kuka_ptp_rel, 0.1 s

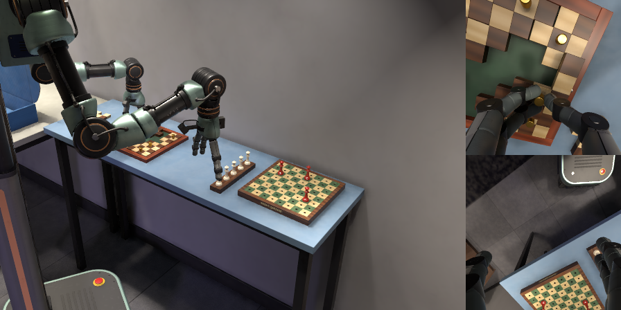R joints 6 31 106 33 -110 -81, 435 -371 235, 0 0 -100, 0 100 0, 126, tips 0 -75 146, 12 74 147, -12 74 147. L joints -3 10 89 8 -89 -44, 393 306 57, -3 3 -100, -72 69 5, 1, tips 0 8 146, 12 -11 147, -12 -9 147. Torso joints 906. Base. Camera -7 -1444 919, 38 78 -49, 91 -42 3

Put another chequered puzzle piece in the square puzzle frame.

L: PTP_REL {A1 0.02, A2 0.05, A3 -0.09, A4 0.05, A5 0.07, A6 -0.01}
L: GRIP(0.0)
